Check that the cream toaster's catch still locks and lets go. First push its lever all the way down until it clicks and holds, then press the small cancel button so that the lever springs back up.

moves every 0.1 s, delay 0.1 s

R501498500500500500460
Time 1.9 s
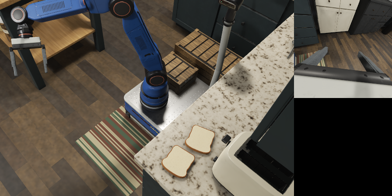C555 R365763468514561422405487473128

R504497499500500500460
R508494497500499500460
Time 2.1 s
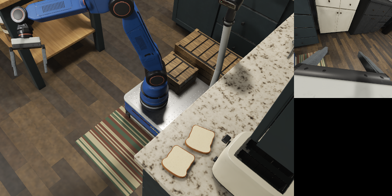C555 R365763468514561422405487473128

R515490494500499500460
R522487490501499500460
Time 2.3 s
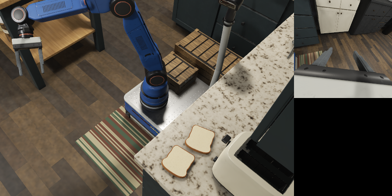C555 R367762467514561422405487472088

R531482486501498500460
R537479483501497500460
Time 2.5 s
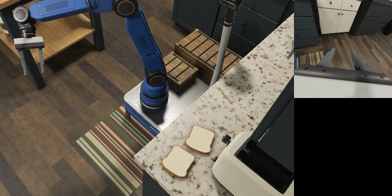C555 R372759464515562423405487471053

R542476482501496500460
R545475480501496499472
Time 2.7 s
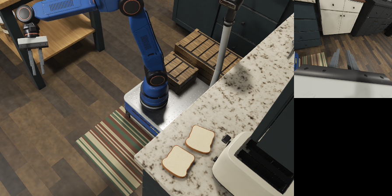C555 R380755460517562424406488469013

R546475480501496499500
R546474479501496500500
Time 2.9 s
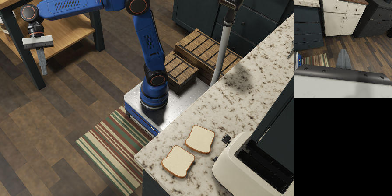C555 R390750456519563425407489466000

R546474479501496500500
R547474480501496499500
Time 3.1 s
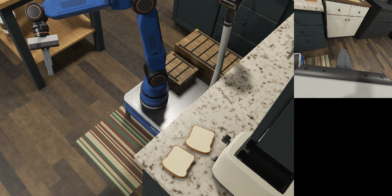C555 R400745451521564426408489464000

R546475480500496499500
R546475479500496499500
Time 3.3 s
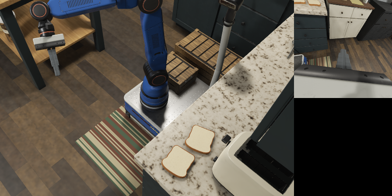C555 R410740446524564427409489461000

R547475479501496499500
R547475479501496499500
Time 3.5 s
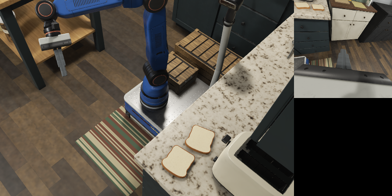C555 R419735442526564428410490458000

R547476479501496499500
R547477479
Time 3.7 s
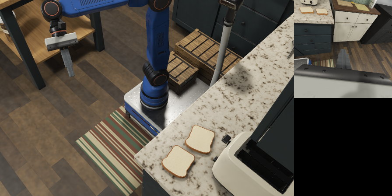C555 R429730437528565430411491456000

R547478479500497500500
R548479479500496500500
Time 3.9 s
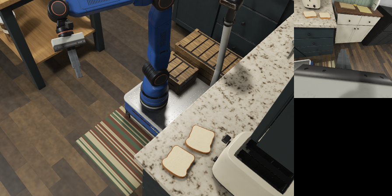C555 R439725432530566431411492454000

R548481478501496499500
R549481478501496499500
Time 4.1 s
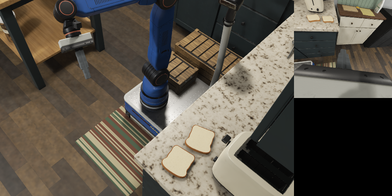C555 R449721427532566432413492452000

R548483478500496499500
R549484478500496499500
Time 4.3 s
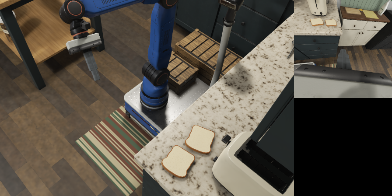C555 R460718422534567434414493449000

R550485478500496499500
R550487477500496499500
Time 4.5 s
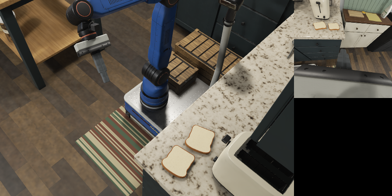C555 R470715418536567435416494447000

R549489477501496499500
R550490477501496499500
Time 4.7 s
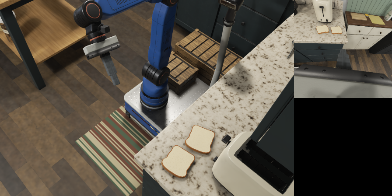C555 R481712413538567437417494444000

R550492476500496499500
R550494477500496499500
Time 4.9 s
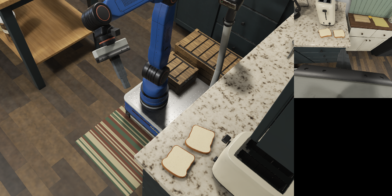C555 R491711407540568438419495442000

R550496476500496499500
R550498476500496499500
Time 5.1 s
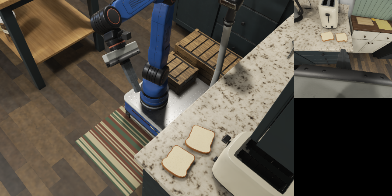C555 R502710402542568440420496440000

R550499476501496499500
R551500476501497499500
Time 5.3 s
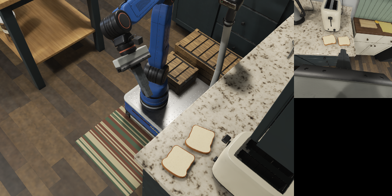C555 R513710397544568442422497437000

R551500476500497499500
R550500477500496499500
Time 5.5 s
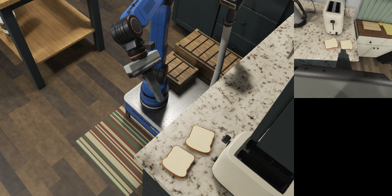C555 R524710392545569443423498436000

R548501477500496499500
R546501478500496499500
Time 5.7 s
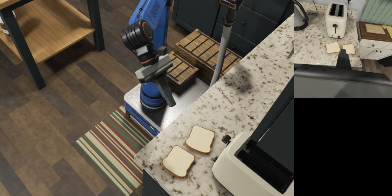C555 R534711387547569445425498434000

R541500481500497499500
R533500484501498499500
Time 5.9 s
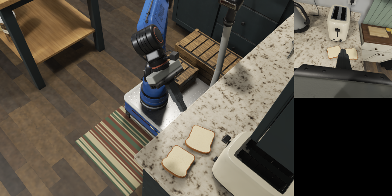C555 R544711382549569447427499432000

R524499489500498499500
R516500492
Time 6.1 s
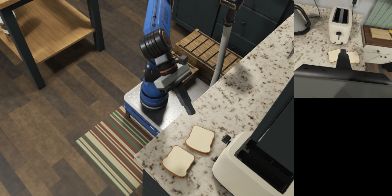C555 R550711379549569448428499431000

R510498496
R506498498500499499500
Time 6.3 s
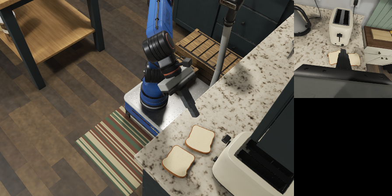C555 R553711377550569448428499430000

R504498499
R502499500
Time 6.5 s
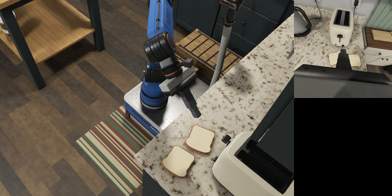C555 R554711377551569448429500430000

hold
hold
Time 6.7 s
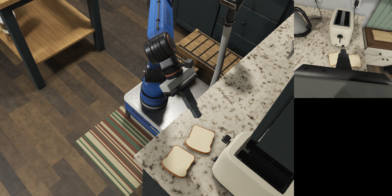C555 R554711377551569448429500430000

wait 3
R501497502
hold
hold
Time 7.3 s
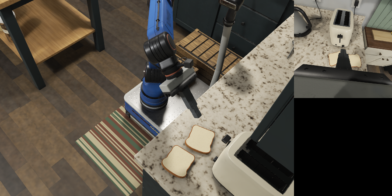C555 R554711377551569448429500430000

hold
R505498498
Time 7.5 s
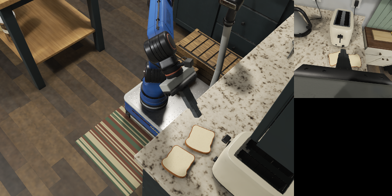C555 R554711377551569448429500430000

R510498494
R518497489
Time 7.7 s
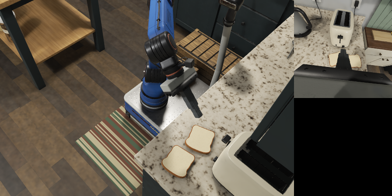C555 R555711376551569448429500430000

R525497485
R531496482
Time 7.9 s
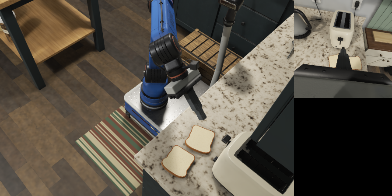C555 R559710373551569449429500430000

R534496480
R534496480
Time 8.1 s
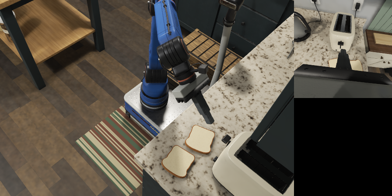C555 R566710369551569449429500430000

R531499481
R524504486
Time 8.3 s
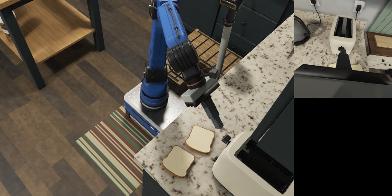C555 R573710364551569449429500430000

R517511491
R509514497
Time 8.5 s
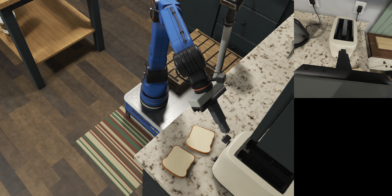C555 R578711361551569449429500430000

R504517499
R501518501
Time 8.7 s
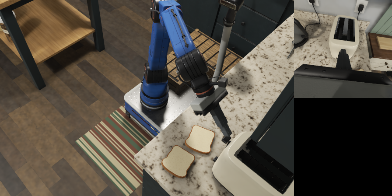C555 R579715361551569449429500430000

R501519501
R500518501
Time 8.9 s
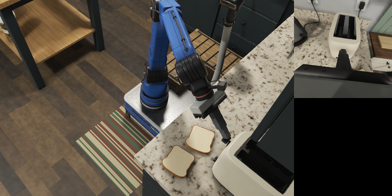C555 R580720360551569448429500430000

R500519501
R500519501
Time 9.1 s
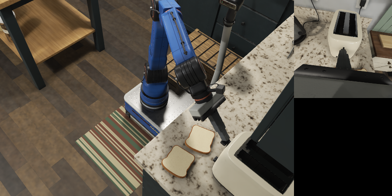C555 R579724360551568448429500430000

R501519501
R500519501
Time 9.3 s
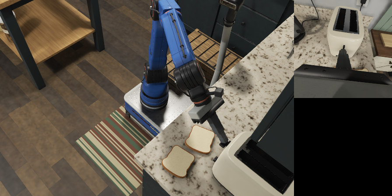C555 R579728360551568448429500430000

R500519501
R500516501
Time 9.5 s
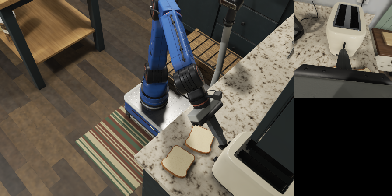C555 R579733360551568448429500430000

R501512501
R501504501
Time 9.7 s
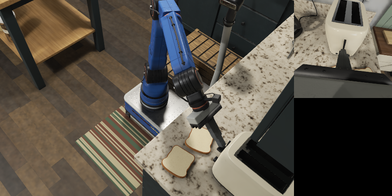C555 R579736360551568448429500430000

hold
hold
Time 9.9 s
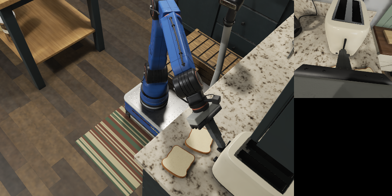C555 R580737360551569448429500430000

R498497505
R495496510
R492496516
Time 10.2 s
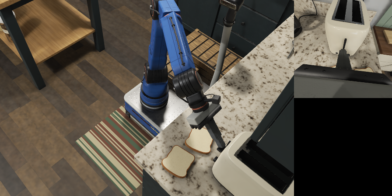C555 R579737361551569448429500430000

R491499520
R495510518500499501500
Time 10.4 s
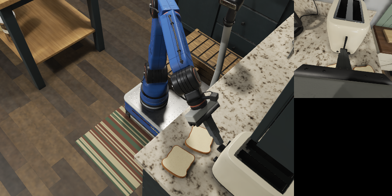C555 R577737364551568448429500430000

R501520514
R506527510
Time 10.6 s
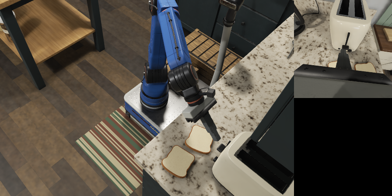C555 R576738368551569448429500429000

R508527507
R510524502
